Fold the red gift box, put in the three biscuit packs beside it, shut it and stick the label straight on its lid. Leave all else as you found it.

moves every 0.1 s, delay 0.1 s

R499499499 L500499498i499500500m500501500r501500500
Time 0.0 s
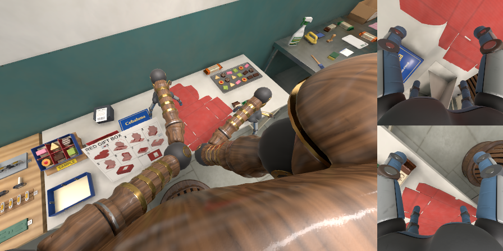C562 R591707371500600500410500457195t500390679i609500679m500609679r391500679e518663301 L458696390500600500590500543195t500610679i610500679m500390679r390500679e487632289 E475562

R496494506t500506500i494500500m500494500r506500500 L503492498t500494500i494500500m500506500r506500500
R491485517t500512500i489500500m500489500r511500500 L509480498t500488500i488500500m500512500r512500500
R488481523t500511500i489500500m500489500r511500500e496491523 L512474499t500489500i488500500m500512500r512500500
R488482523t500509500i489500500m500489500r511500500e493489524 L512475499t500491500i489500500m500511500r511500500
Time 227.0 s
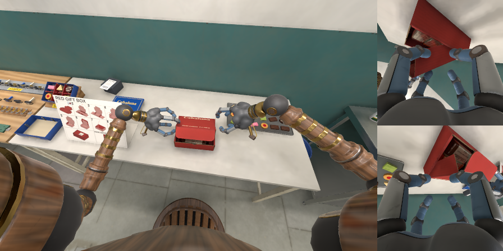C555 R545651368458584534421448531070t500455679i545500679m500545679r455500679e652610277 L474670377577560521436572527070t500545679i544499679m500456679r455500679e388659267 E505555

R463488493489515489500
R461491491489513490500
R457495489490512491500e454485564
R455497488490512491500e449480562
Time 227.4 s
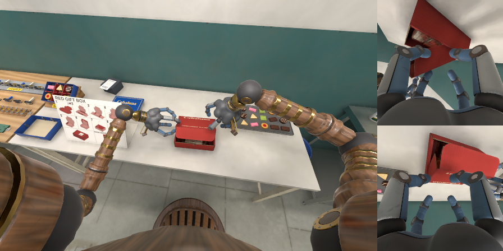C555 R531646365480594526424468557070t500455679i545500679m500545679r455500679e639603306 L474670376577560521437572527070t500545679i544499679m500455679r455500679e388659266 E505555

R453501487490512491500e444474559
R451507487490512491500e442469554
R461514490493510493500e452482537
R480520496496506497500e474502514
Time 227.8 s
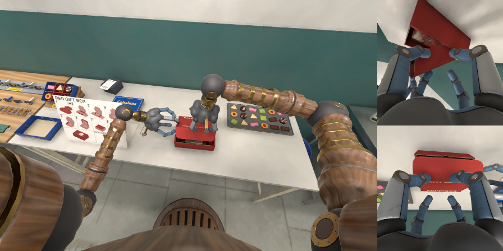C555 R512648359497599513433488574070t500455679i545500679m500545679r455500679e615592332 L474671376577560521436572527070t500545679i544499679m500455679r455500679e388659266 E505555

R495523498500502500500e493511500
R501520498503500501500
R502516497507499500500 L499496501m501502500
R501512497512500499500 L494490506498500500500
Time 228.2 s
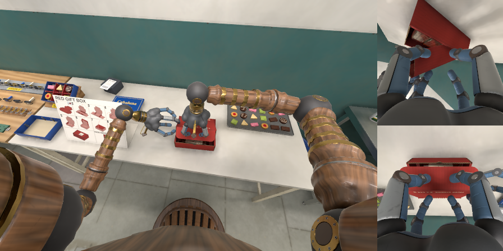C555 R506657358501599512437492577070t500455679i545500679m500545679r455500679e608594335 L474670376577560521437572527069t500545679i544499679m500456678r455500679e388659266 E505555

R500511497516500498500i499500500 L485485511497500500500m499499501
R500512497517500498500 L474483514m499498501
R501513498517500498500 L467478514
R501515499515500499500i499501499e496504501 L468469513e474478518
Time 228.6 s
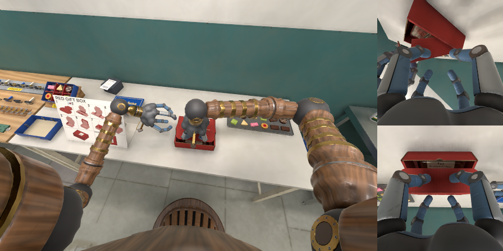C555 R506662358503594533437477574070t500455679i545499679m500545679r455500679e608596335 L467665381577561519436573525069t500545679i544499679m500457679r455500679e383655272 E505555

R501515499512500499500 L478471509
R501515498509500499500 L490485504
R501516495509500499500i499502500
R501517493511500498500
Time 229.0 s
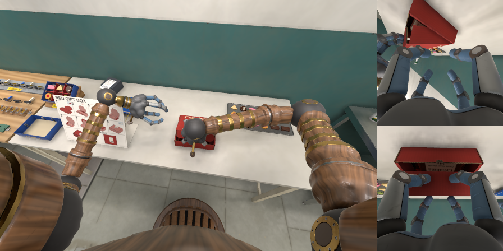C555 R506669358505587550436464568070t500455679i545499678m500545679r455500679e606598335 L457655385577561519436573525070t500545679i544499679m500456679r455500679e375648277 E505555

R500517492511500498500
R500515492510500499500
R500512493504500500500e494506500
R501508495495500501500e502501498
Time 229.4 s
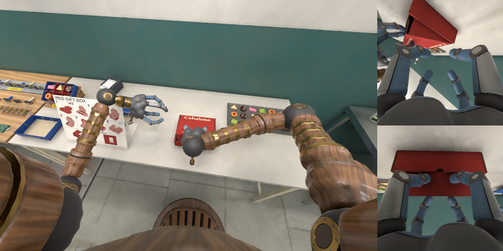C555 R506675356506578563435455562071t500455679i544500678m499545679r455500679e601604334 L457655385577560520437573525070t500545679i544499679m500456679r455500679e375648277 E505555

R501508495490500501500i500499501e507500496
R500511494489500501500m502499501
R500513494490500501500i501499500m502498500
R500513495492500501500m502498500r501499499
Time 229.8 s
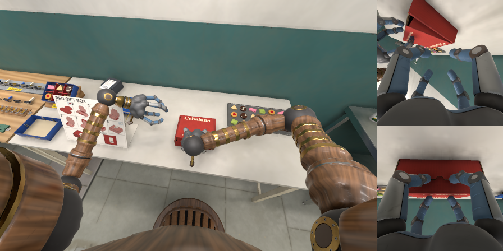C555 R506680353506584554436461566071t500455679i544500679m499546679r455501679e603605333 L457655385577560520437573525070t500545679i544499679m500456679r455500679e375648277 E505555

R500512496493500501500
R501510498494500501500
R501508499
R502505499r500500501
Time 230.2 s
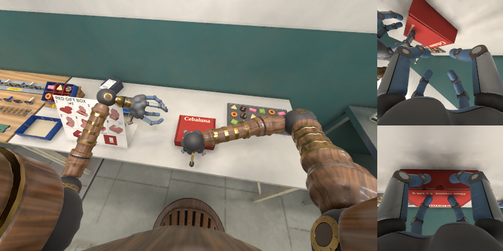C555 R506686352505589545436468570071t500455679i545500679m499545679r456500678e605607331 L457655385577560520437573525070t500545679i544499679m500456679r455500679e375648277 E505555

R501500499499500500500m502497499
R501495499
R501486500r499499500e501491505
R501474500m499500500e501486507
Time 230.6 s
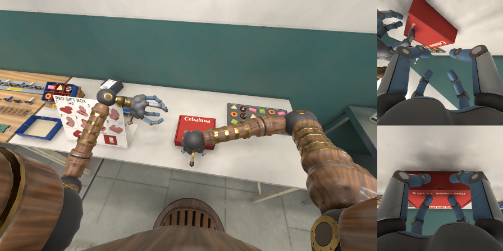C555 R506686352505590544436469571069t500455679i545500679m501544679r456500679e605607331 L457655385577560520437573525070t500545679i544499679m500456679r455500679e375648277 E505555

R501465499m499501500e501485506
R501461498e501484506
R501470499e500487505
R500486499
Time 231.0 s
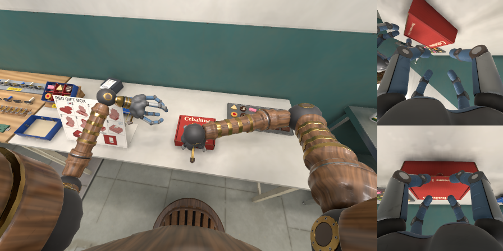C555 R506672352504590544436469571069t500455679i545500679m501544678r455500679e606601334 L457655385577560520437573525070t500545679i544499679m500456679r455500679e375648277 E505555

hold
R501500499
hold
hold
hold
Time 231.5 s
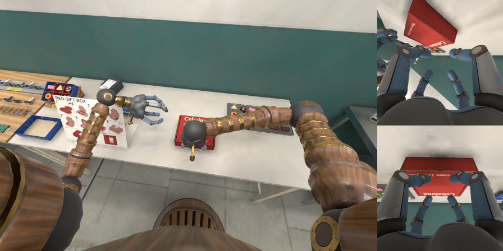C555 R506669352505590544436469571069t500455679i545500679m501544678r455500679e605599334 L457655385577560520437573525070t500545679i544499679m500456679r455500679e375648277 E505555

R502499499 L502499498
L503499498
hold
R501500498 L501499499
hold
R503499500500499500500t500503500i498500500m499498500r502500500 L501498500501501501500i499501500m500501500
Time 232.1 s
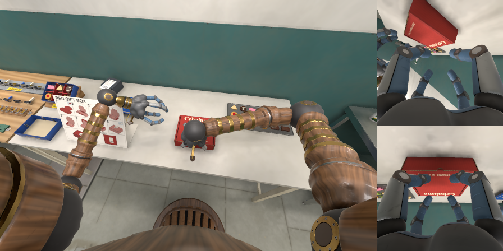C555 R506669352505590544436469571069t500455679i545500679m501544678r455500679e606599334 L457655385577560520437573525070t500545679i544499679m500456679r455500679e375648277 E505555

R513497505501493500500t500509500i492500500m499492500r508500500 L504496506505502504500t500499500r501500500
R526496510502487501500t500512500i489500500m500489500r512500500 L507493513510504507500
R538495516502482502500t500512500i488500500m500489500r512500500e559467475 L511490518515506511500
R546494520502477502500t500506500i495500500m500495500r505500500 L514488523519507513500
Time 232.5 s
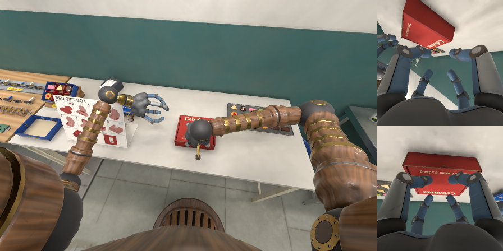C555 R512668354500589545430468563056t500463679i539500679m500538679r461500679e615595331 L459654388575563521434567533068t500544679i544500679m500456679r456500679e374646281 E505555

R549493521502475502500t500504500i495500500m500495500r505500500 L514487525520507514500
R549493521502475502500t500503499i497500499m500497499r504500499 L513487524520507514500
R548493522501475502500t500507497i490500496m500490496r510500496e549447456 L511487524520507514500
R547493522501476503500t500501499i498500499m500499499r502500499e536439463 L511488525520507513500
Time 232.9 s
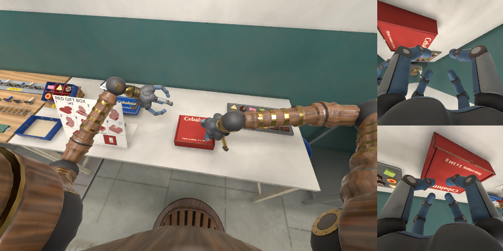C555 R530666364482588545413465534041t500470679i532500679m500531679r469500679e641576314 L463649400564570533428539556068t500544679i544500679m500457679r456500679e371639292 E505555

R544493521502477503500t500498501i500500501m500501501r499500501 L510489523519506512500
R541493519502479502500 L510490521517505512500
R533494516502483502500 L508492517514504510500
R522495512501489501500 L505495511510503506500
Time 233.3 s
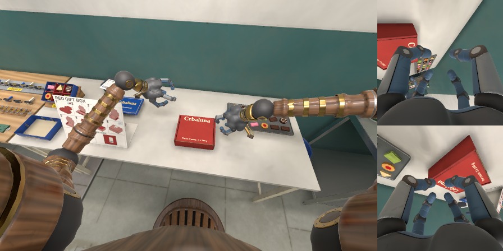C555 R549663373465586537408462501039t500471679i529500678m500529678r471500678e652550302 L467644411553571546429507571068t500544679i544500679m500457679r456500679e370632302 E505555

R514497507500492500500 L503496506507502504500
R512497505501493500500 L502496505506502503500
R513497505501493501500e483471511 L502496506506502503500
R513497506501493501500e488481508 L503496506506502504500
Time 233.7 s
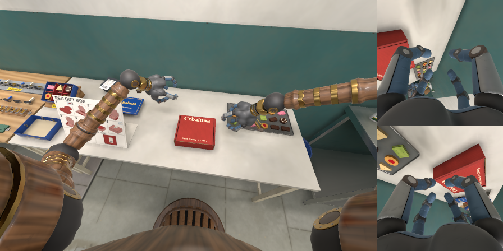C555 R557662377458585533409461487040t500470679i530500679m500530678r470500679e647534303 L469642415550569552433493574068t500544679i544500679m500457679r456500679e370630304 E505555

R514497508501494500500e504505497 L503496506506502504500
R515498507501492500500e522531483 L504496507507502504500
R519498508501489501500 L506495510509503506500
R523497509501488501500 L507494511510504507500
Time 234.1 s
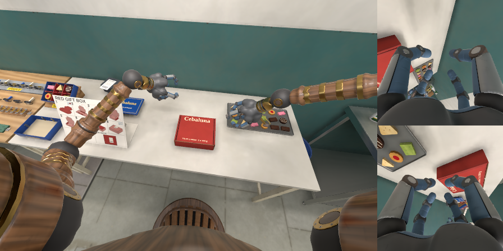C555 R563661381455584529411460476040t500470679i530500679m500530678r470500679e649534301 L471641419548567557436482575068t500544679i544500679m500457679r456500679e371629306 E505555

R525496511501487501500 L506493512510504507500
R529495515502484501500e511545487 L506493516512504509500
R535495518502480501500e505544494 L508491520516505511500e503490515
R540494521502478501500e498541505 L508491520516506511500
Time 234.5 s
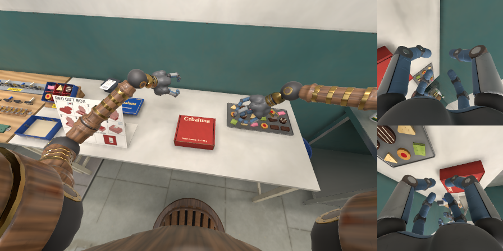C555 R574659386448583520419459458040t500470679i530500679m500530678r470500679e658554291 L473638426543563564444463574068t500544679i544500679m500457679r456500679e371625311 E505555

R544494523502477502500e490533517 L507492516514505509500
R540495521502478502500e485525525 L504495510510503505500
R531495516502482501500e484515525 L501497503
R518497509502488500500 L499499499501500500500
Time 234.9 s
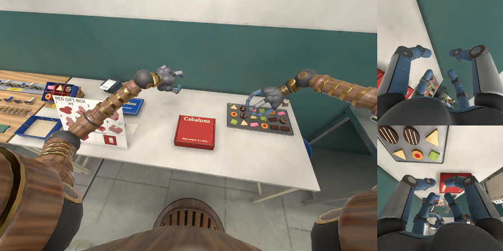C555 R592657395441581503439458433040t500470679i530500679m500530678r470500679e656569294 L476635434540555573456441568068t500544679i544500679m500457679r456500679e372622315 E505555

R507497503
L499499498
hold
hold
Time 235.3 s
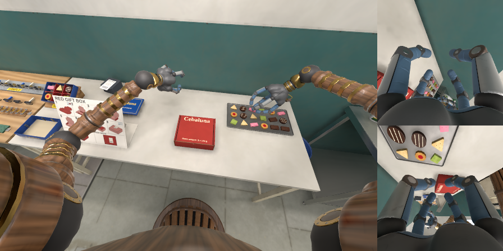C555 R598656397440580498447459426040t500470679i530500679m500530678r470500679e654571298 L476635434540554574457441568068t500544679i544500679m500457679r456500679e372623314 E505555

R499500500500500499500
hold
L497500500
hold
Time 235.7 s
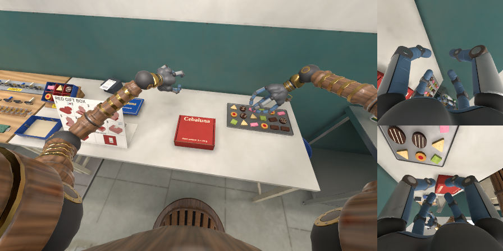C555 R598657398441581498447459426040t500470679i530500679m500530678r470500679e653571299 L476635434540554574456441568068t500544679i544500679m500457679r456500679e372623314 E505555

hold
hold
B500501500
B500504499
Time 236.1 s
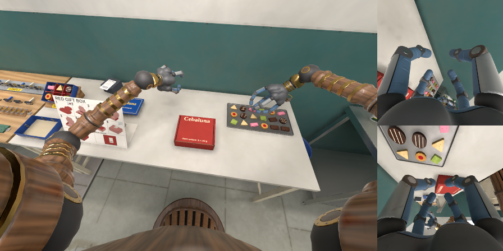C555 R598657398441581498447459426040t500470679i530500679m500530678r470500679e653571299 L476635434540554574456441568068t500544679i544500679m500457679r456500679e372623314 E505555

B500510499
B500516498
B500523497
B500528496
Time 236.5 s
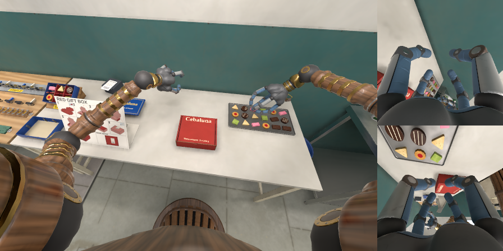C555 R597657398441581498447459426040t500470679i530500679m500530678r470500679e653571299 L475635434540554574457441568068t500544679i544500679m500457679r456500679e372623314 E505555

B500534495
B500539495
B500543494
B500547493
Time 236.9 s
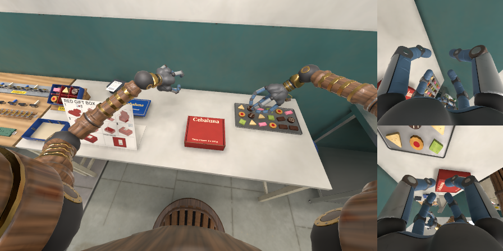C555 R597657398441581498447459426040t500470679i530500679m500530678r470500679e655571299 L475635434540554574456441568068t500544679i544500679m500457679r456500679e374623314 E505555

B500552493
B500557493
R498498499 B501560492
B501563491
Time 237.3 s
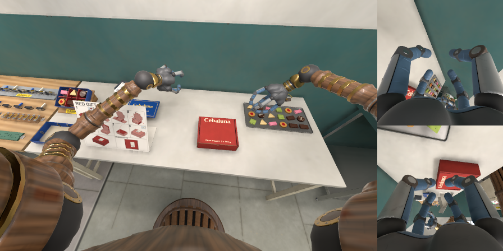C555 R597657398441581498447459426040t500470679i530500679m500530678r470500679e656571299 L475635434540554574456441568068t500544679i544500679m500457679r456500679e374623314 E505555

B500566491
B500568491
B501570490
B501571490
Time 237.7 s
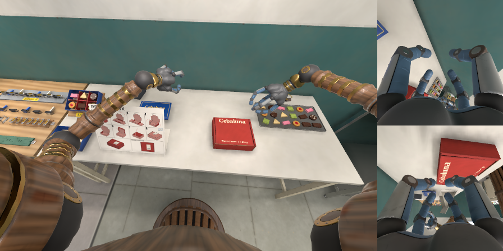C555 R598657398441581498447459426040t500470679i530500679m500530678r470500679e657571299 L476635434540554574456441568068t500544679i544500679m500457679r456500679e375623314 E505555

B500572490
B500572490
B501573490
B501572490
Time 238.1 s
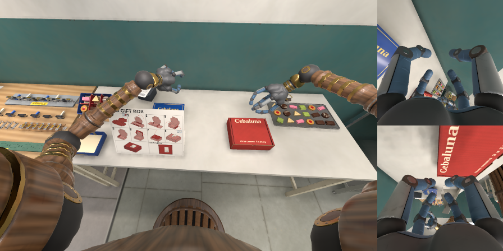C555 R598657398441581498447459426040t500470679i530500679m500530678r470500679e657571299 L476635434540554574456441568068t500544679i544500679m500457679r456500679e376623314 E505555

B500570490
B500568491
B500567491
B501564491
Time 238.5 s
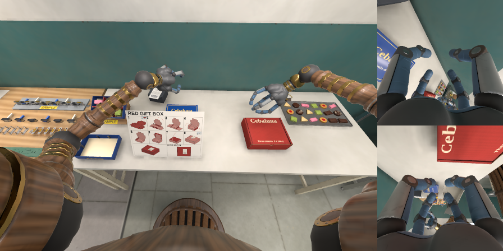C555 R598657398441581498447459426040t500470679i530500679m500530678r470500679e657571299 L476635434540554574456441568068t500544679i544500679m500457679r456500679e376623314 E505555

B501561491
B500558492
B500554493
B500549494
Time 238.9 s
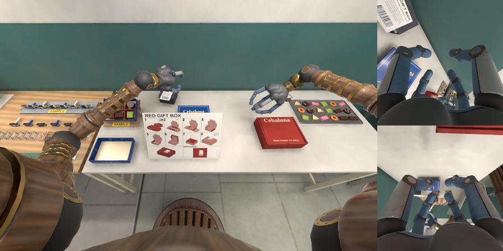C555 R598657398441581498447459426040t500470679i530500679m500530678r470500679e657571299 L476636434540554574456441568068t500544679i544500679m500457679r456500679e375623314 E505555

B500545494
B500540494
B500535495
B500530496
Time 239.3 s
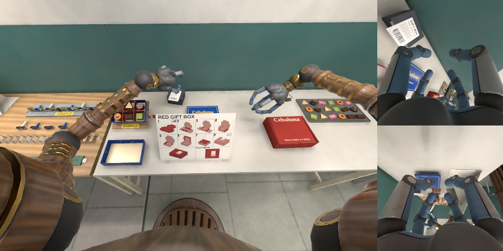C555 R598656398441581498447460426040t500470679i530500679m500530678r470500679e656571299 L476635434540554574456441568068t500544679i544500679m500457679r456500679e374623314 E505555

B500524497
B500518497
B500513498
B500507499
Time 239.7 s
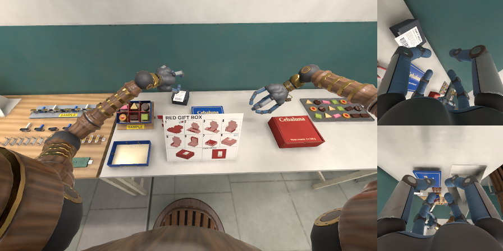C555 R598656398441581498447460426040t500470679i530500679m500530678r470500679e655571299 L476636434541554574456441568068t500544679i544500679m500457679r456500679e373623314 E505555

hold
hold
hold
hold
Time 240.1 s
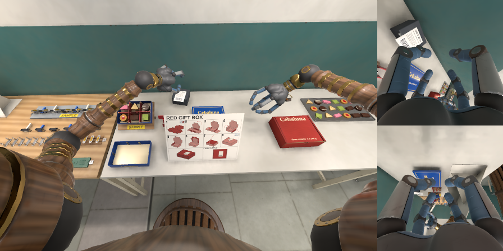C555 R598657398441581498447459426040t500470679i530500679m500530678r470500679e653571299 L476635434540554574456441568068t500544679i544500679m500457679r456500679e372623314 E505555

hold
hold
L498510498
L499522498499500500500
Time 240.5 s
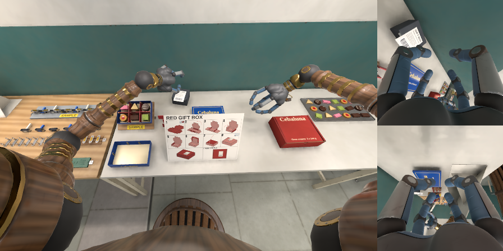C555 R598657398441581498447459426040t500470679i530500679m500530678r470500679e653571298 L476636434540554574456441568068t500544679i544500679m500457679r456500679e372623314 E505555

L499532498499500501500
L498538497498500501500
L498541497
L498541498499500501500
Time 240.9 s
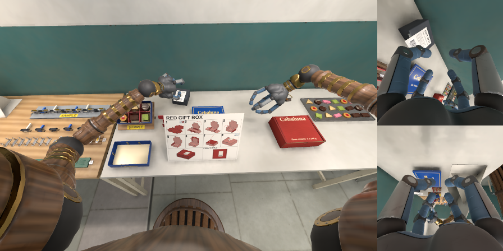C555 R598657398441581498447459426040t500470679i530500679m500530678r470500679e653571298 L476651434540556572457442569068t500544679i544500679m500457679r456500679e374628311 E505555

L499541498
L499539498
L499531498
L498519499
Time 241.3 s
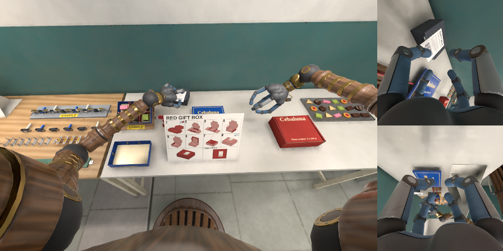C555 R598657398441581498447459426040t500470679i530500679m500530678r470500679e653571299 L476669433540557572458442570068t500544679i544500679m500457679r456500679e377635306 E505555

L498509499
hold
hold
hold
hold
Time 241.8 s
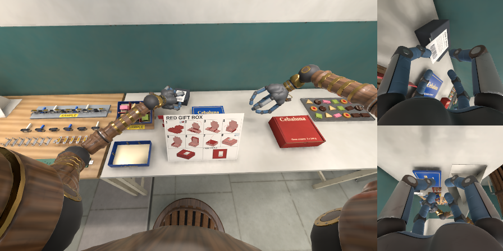C555 R598657398441581498447459426040t500470679i530500679m500530678r470500679e653571299 L475673433539557572458442570068t500544679i544500679m500457679r456500679e378637304 E505555

hold
L500499498
hold
L499499499
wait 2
L500508499501500499500t500498500i497500500m500503500r503500500
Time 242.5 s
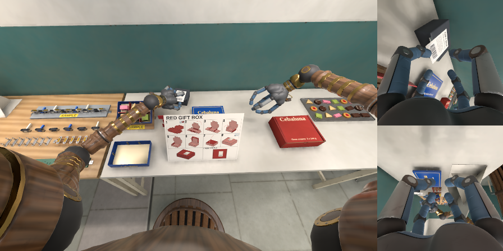C555 R598657398441581498447459426040t500470679i530500679m500530678r470500679e653571299 L476673433539557572458442570068t500544679i544500679m500457679r456500679e378637304 E505555

L501516500502500499500t500495500i495500500m500506500r505500500
L500519501503500498500i495500500e511513492
L500518501504500498500t500495500i495500500m500506500r505500500
L500515502504500498500t500495500i495500500m500506500r505500500
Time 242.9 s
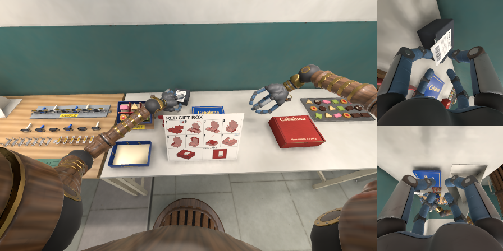C555 R598657398441581498447459426040t500470679i530500679m500530678r470500679e653571299 L476680434541554574456441568058t500539679i539500679m500462679r460500679e380641302 E505555

L500511504504500497500t500495500i495500500m500506500r505500500
L500508507504500497500t500495500i495500500m500506500r505500500
L500506508504500498500t500495500i495500500m500506500r505500500
L501504507t500495500i494500500m500506500r505500500
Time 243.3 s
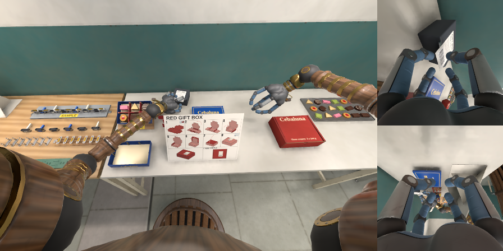C555 R598657398441581498447459426040t500470679i530500679m500530678r470500679e653571299 L476684437543548577454438564045t500533679i534500679m500468679r466500679e383644299 E505555

L501502506t500495500i494500500m500506500r505500500
L500499504t500495500i494500500m500506500r505500500
Lt500495500i494500500m500506500r505500500
L499499499t500495500i494500500m500506499r505500500
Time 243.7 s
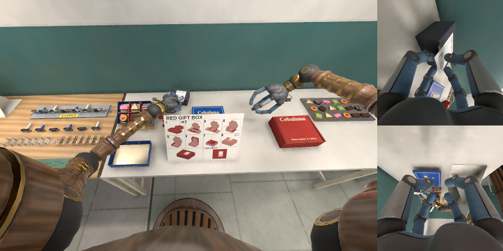C555 R598657398441581498447459426040t500470679i530500679m500530678r470500679e653571299 L477685440543547577454438563032t500527679i527500679m500475680r472500679e385644301 E505555

Lt500495500i494500499m500506499r505500500
Lt500495500i494500500m500506500r505500500
Lt500495500i494500500m500505500r506500500
Lt500495500i495500500m500505500r506500500
